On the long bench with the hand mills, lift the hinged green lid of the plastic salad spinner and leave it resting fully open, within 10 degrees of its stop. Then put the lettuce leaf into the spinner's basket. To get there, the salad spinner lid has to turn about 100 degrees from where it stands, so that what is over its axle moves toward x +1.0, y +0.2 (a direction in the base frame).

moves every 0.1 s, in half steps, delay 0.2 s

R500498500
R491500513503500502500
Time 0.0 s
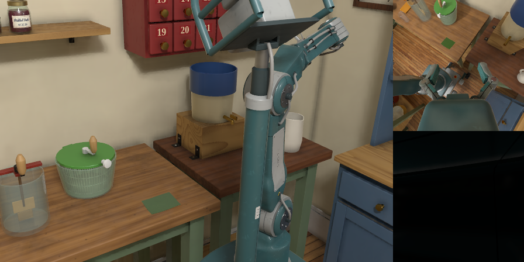C523 R562582566424562521532507594070

R477502530511498505500
R458504547516498509500
R443506558518498512500
R429506565521498515500
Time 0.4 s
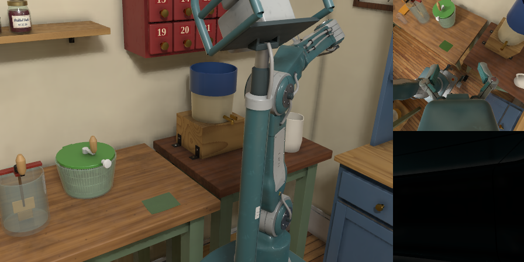C523 R556583573422558524531502595070

R422506565522498517500
R415504561519500518500
R410504557516502518500
R407506551514504519500
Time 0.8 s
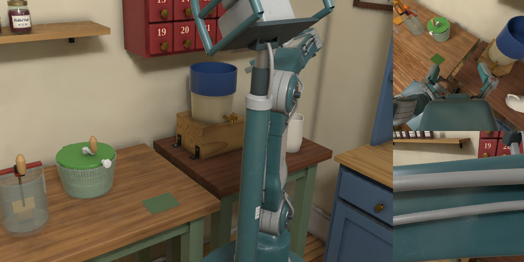C523 R537585588415543531530491595070

R407508543511504520500
R404510538506506519500
R404512531505506518500
R401516524501506516500
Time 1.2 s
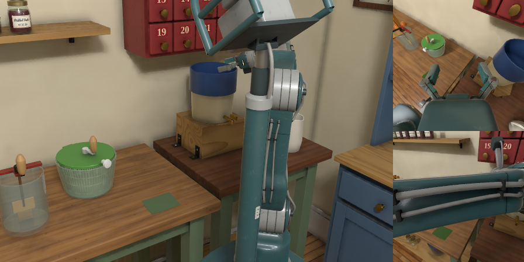C523 R516588598411529536534489593070

R400522519500508514500
R400526512495508514500
R402530506493508510500
R405536498493510507500
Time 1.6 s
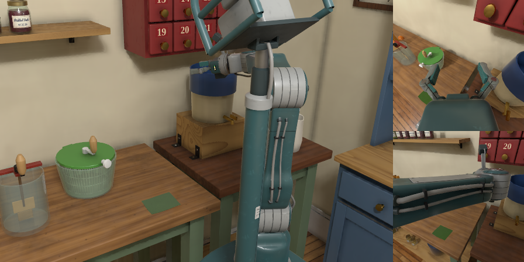C523 R496593602411522540539493592070

R405542491489510505500
R409546484488510504500
R414552477486510500500
R418556468486508495500
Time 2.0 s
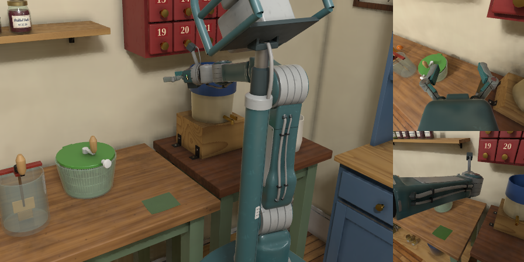C523 R475602601413522544546501589070

R422558461486508493500
R428562456487510491500
R435566450486510488500
R441568445486508485500
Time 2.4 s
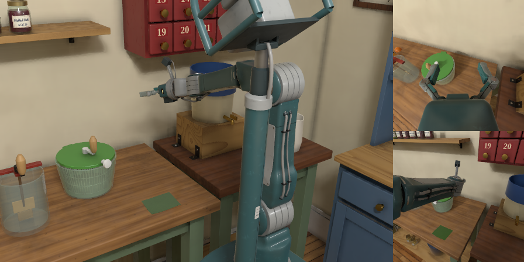C523 R458615593418531548552508585070

R449566441487508484500
R456568436488508482500
R461570432487506479500
R469570428489506478500
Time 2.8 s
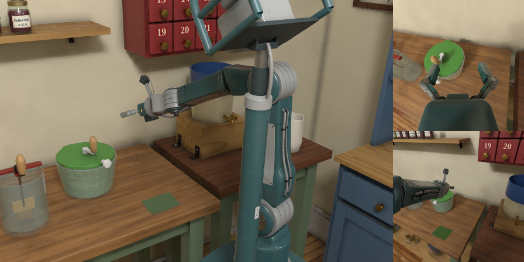C523 R446631581426545549559510580070

R477572424490506476500
R485564429491504477500
R494554438492504480500
R499544448494502481500
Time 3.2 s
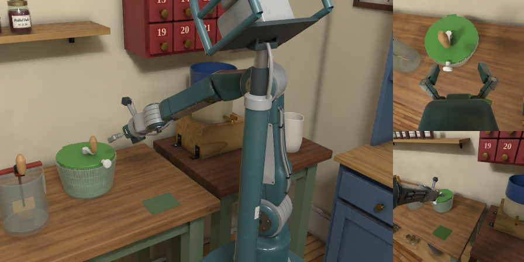C523 R440646565437561548564505577070

R500534457496502485500
R503522471498502489500
R503508488
hold
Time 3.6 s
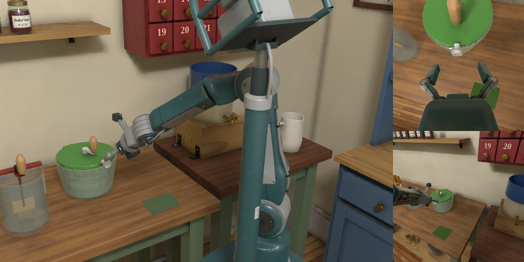C523 R439654556445569548566500576070

hold
R503496499
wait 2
R504494501
hold
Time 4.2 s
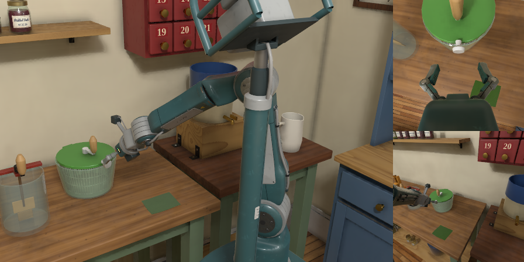C523 R439654555446569547565499576070

hold
R503496499
hold
R502498501500500500491
R490510510
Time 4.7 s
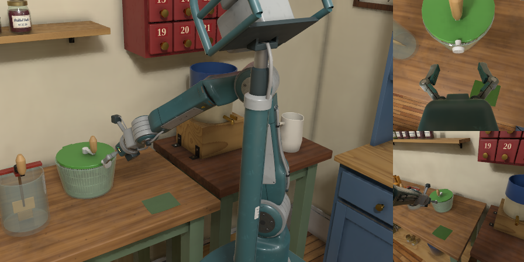C523 R439654555446569547565500576070

R479522520499502502482
R473528525
R471528524500500500492
R476524520
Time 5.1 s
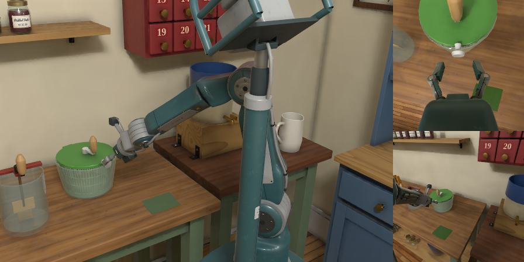C523 R435658559446569548566500575051

R485516514
R494506508
R501500503
hold
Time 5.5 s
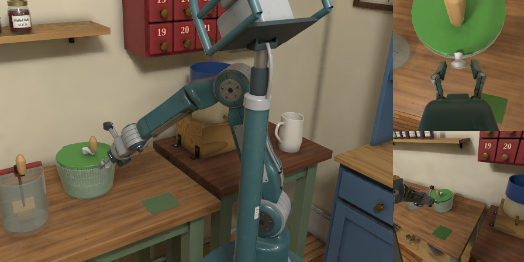C523 R431663562446570547566500575046

R503496499500502500479
hold
R503496499
hold
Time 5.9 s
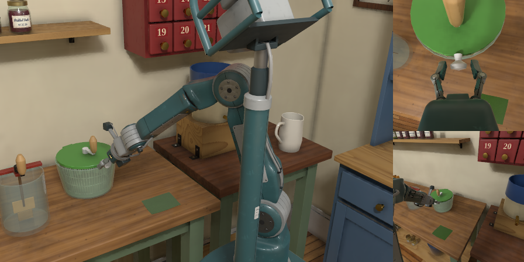C523 R431663563447570548567500575031

hold
hold
hold
R503498499500500500490
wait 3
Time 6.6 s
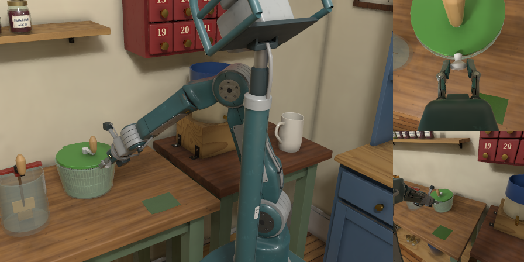C523 R431663563447570548567500575030

hold
R503484499501500503500
R502468501504500505500
R499440504506500509500
R494420508509500511500
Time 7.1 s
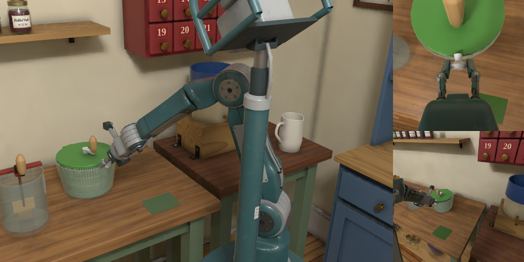C523 R431660563445568549567500575030

R488410514511500512500
R482406516511500512500
R477410523511500512500
R472412527511500512500
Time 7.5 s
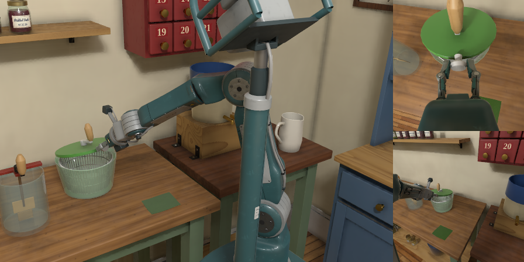C523 R428644565441561553567500575031

R467416531511498512500
R462422535510500514500
R458428539511500515500
R455434542511500512500
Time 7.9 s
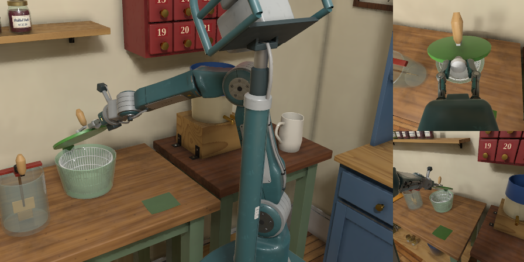C523 R419625573436550558567500575031

R451438547511500512500
R447444549510500514500
R446452550511500515500
R443458551513500513500
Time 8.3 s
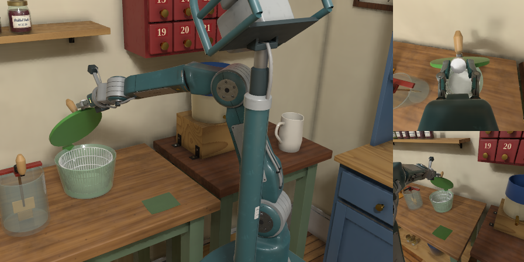C523 R408614583432540561567500575031

R440466556511500512500
R437472556511500512500
R438482555511500512500
R438488555511498512500
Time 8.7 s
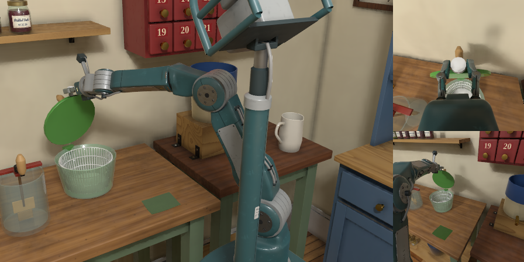C523 R394608595429529564567500574031

R448494547509498511500
R461498539508500510500
R475498526
R484498516502500504500
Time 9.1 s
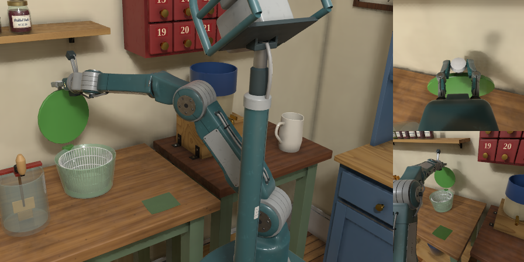C523 R383608605427520565566500575030

R494498505
R500496500502500501500
hold
hold
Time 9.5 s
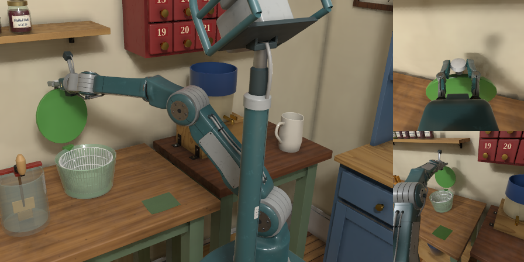C523 R381609607426519565566500575030

R503496499500500500516
hold
hold
hold
R507496497500500500504
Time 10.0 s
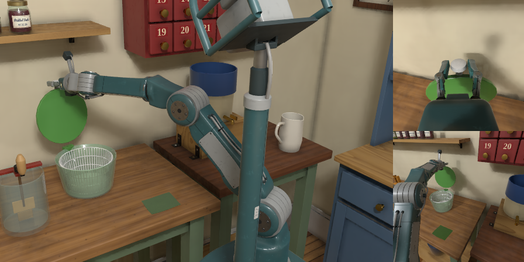C523 R381608607426519565566500575047

R520492485503496495500
R540488469508492491507
R563492454511486483500
R578506447513482477500
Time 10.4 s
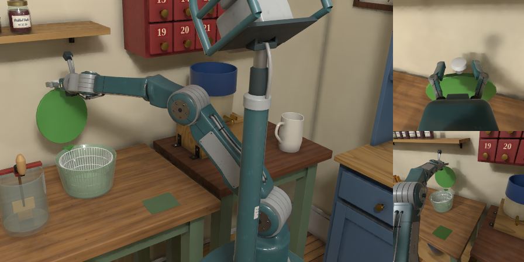C523 R385607603425519563564495577056

R587524451512480475500
R590544457511482473500
R589554462509482472500
R588560463508480474500
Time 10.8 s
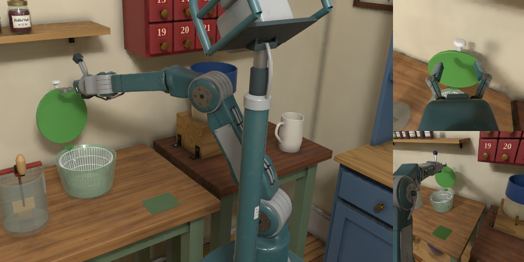C523 R400611594421527556552480583057

R587562465506480473500
R588562463505480475500
R590562464504480473500
R589562466504482473500
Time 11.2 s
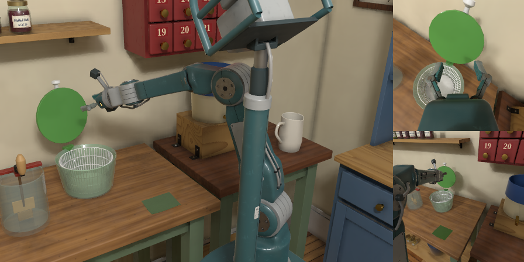C523 R420624584420540545532465588057

R587562465501482474500
R587560465501480474500
R587562468501480474500
R586564467499482473500
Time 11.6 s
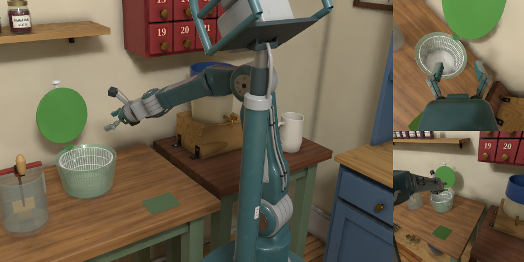C523 R436636577423553536514460590057

R582566469496482471500
R579568469493482471500
R575574471491482470500
R571576474491482470500
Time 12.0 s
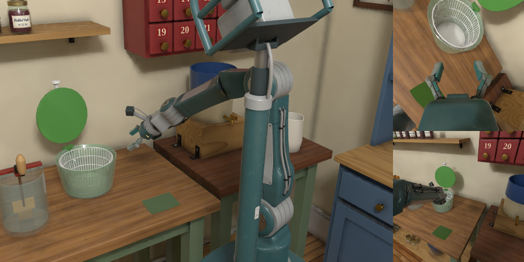C523 R454650570431568524493460592057

R565576476489482470500
R559574477487482469500
R551572479487482469500
R542568481486482471500
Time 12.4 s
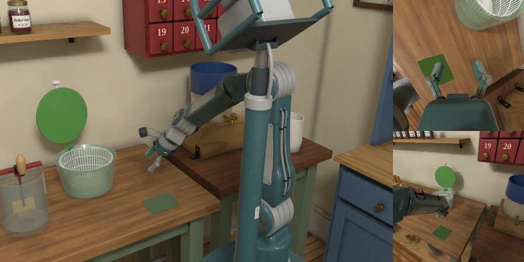C523 R468667564445583510473471592057

R528562483485482475500
R517558485487482479500
R506552487489482480500
R500544490491482482500
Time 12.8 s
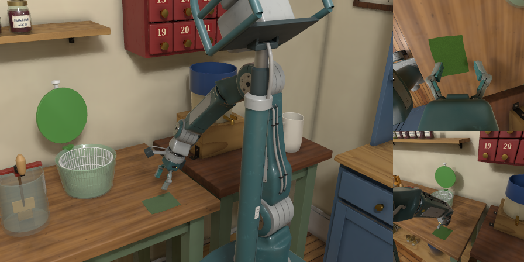C523 R476682559462592494456488589057

R496532492492486487500
R496520495496492492500
R499508497498496496500
hold
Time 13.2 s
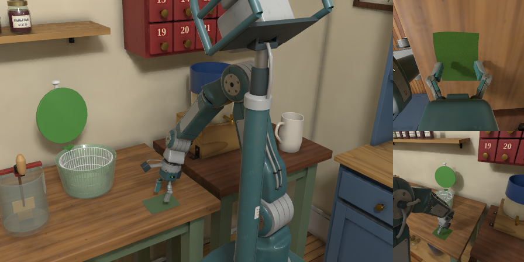C523 R476691557474595484445499584057

R503498499
hold
hold
R501500498
R502504497
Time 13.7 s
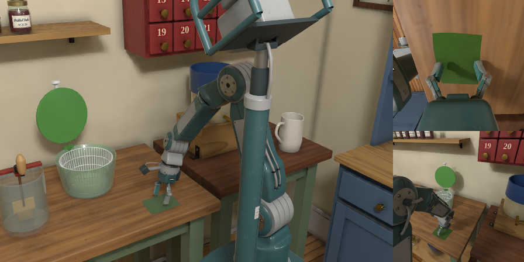C523 R475692557476596483445500583057

R501508496
R499508497
R499508497
R499506497
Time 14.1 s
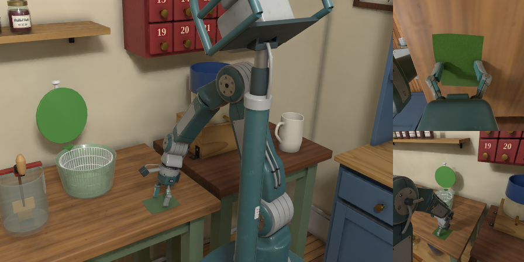C523 R475694556476596483445500583057

R499508497
R499508497
R503496499
hold
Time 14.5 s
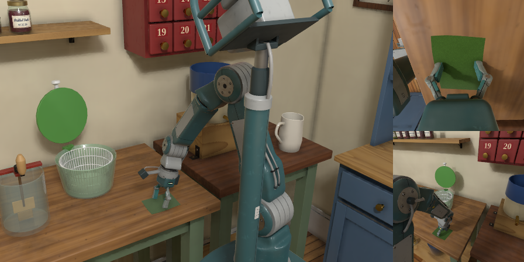C523 R475695556476596483444500583059

hold
hold
hold
hold
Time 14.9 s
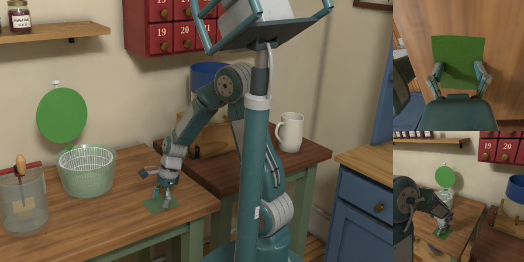C523 R475695556476596483445501583057

R503498499502500501460
R503498499502500501460
R503498499500500500460
R501502503500500500464
hold
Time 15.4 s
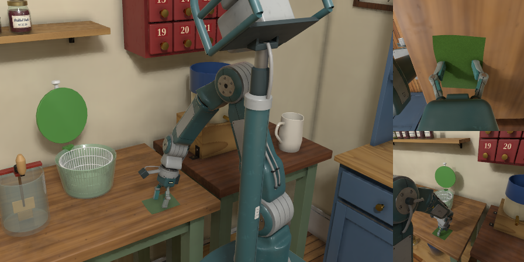C523 R475694556476595483445501583035

R501510498502500501495
hold
hold
R501506498
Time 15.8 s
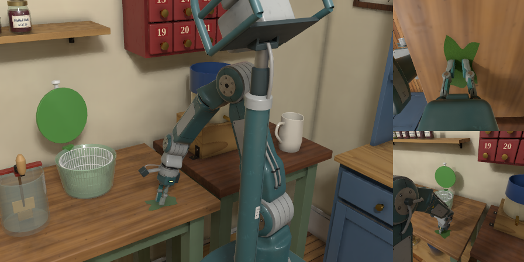C523 R475694556475595483445500583013

R503502499
R503498499500500500494
R502498501500500500494
R502498501
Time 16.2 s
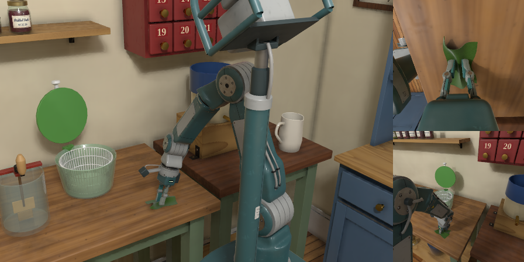C523 R475694556475595483445501583004

hold
R503498499500500500495
hold
hold
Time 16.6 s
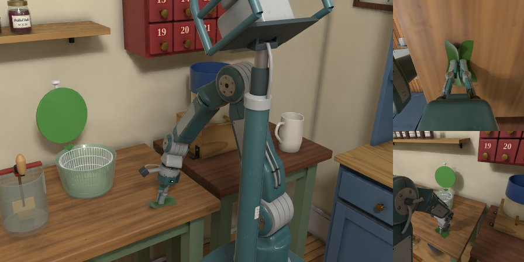C523 R475694556475595483445500583002

hold
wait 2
R499474502502502501500
R493446503502506501500
R489420505500510500500
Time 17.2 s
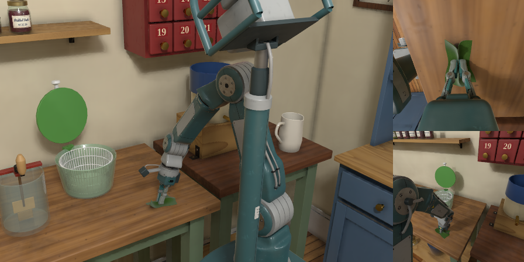C523 R474690557475595484446500584002

R487404505498512499500
R484392506500514500500
R480392508500514500500
R472396512500516500500
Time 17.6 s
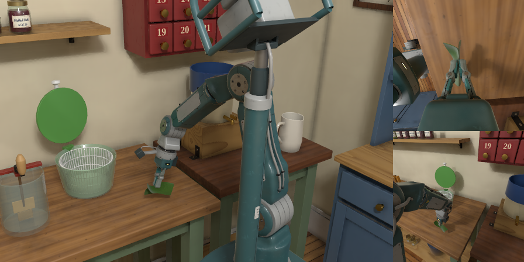C523 R471669558474596487454500589002

R460402516500520500500
R445412520500522500500
R430422527499526502500
R417442533499528502500
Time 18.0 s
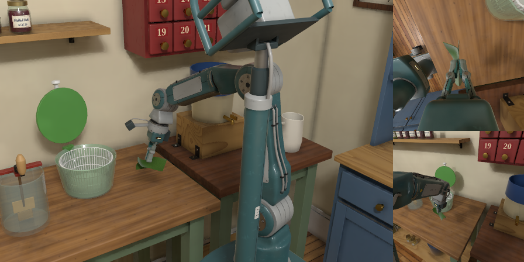C523 R462651562473596491466499594002

R409460534500528500500
R403476535500528500500
R401488539501528503500
R400496540501528503500
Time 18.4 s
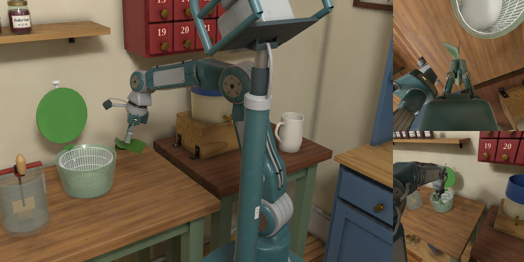C523 R443642569472596496486500599002

R401500539501528503500
R406510538502526501500
R413524535502524501500
R430550527499520502500
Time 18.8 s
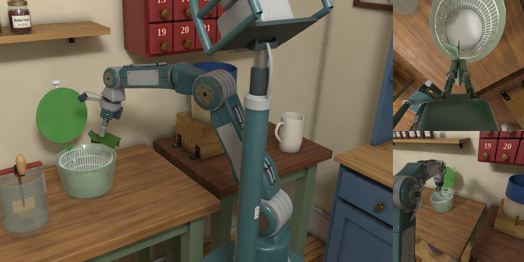C523 R418644579472596503509499600002

R453572519499512502500
R476584510502506501500
R495586504
R503588499
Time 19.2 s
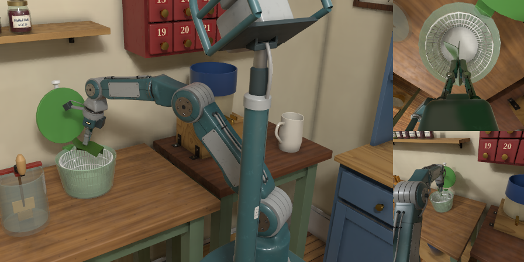C523 R409657583472596505517500599002

R503586499
R503584499
R503578499
R504560501
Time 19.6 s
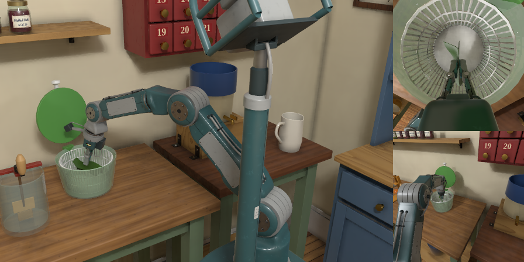C523 R409677583472596506517499599002

R503538499
R503516499
hold
hold
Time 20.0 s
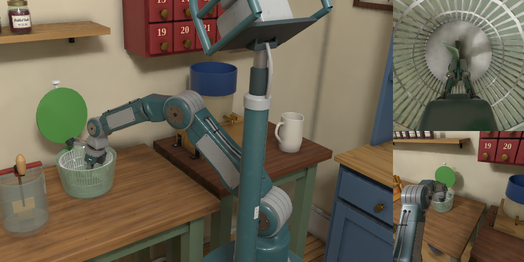C523 R409686583471596506517499599002

hold
hold
hold
hold
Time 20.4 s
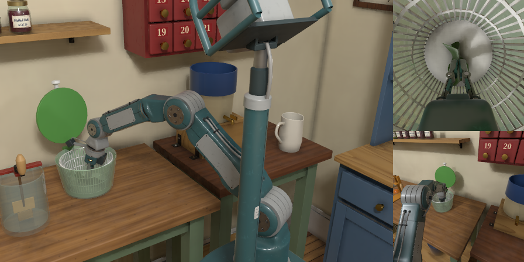C523 R409686583471596506517499599002

hold
hold
hold
hold
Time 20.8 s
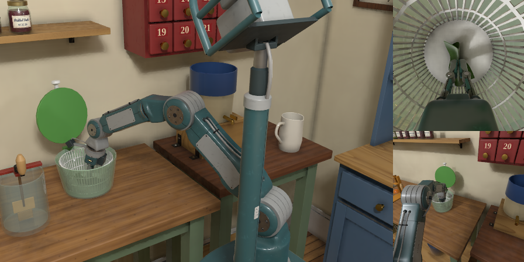C523 R409687583472596506517499599002

hold
hold
hold
R503496499499500502540
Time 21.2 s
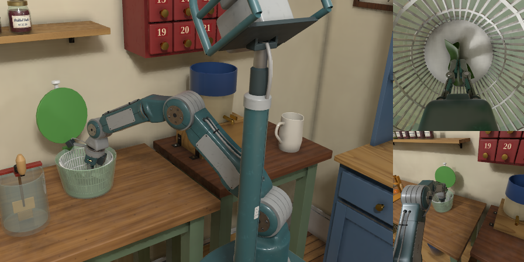C523 R409687583472596506517499599002

hold
hold
hold
hold
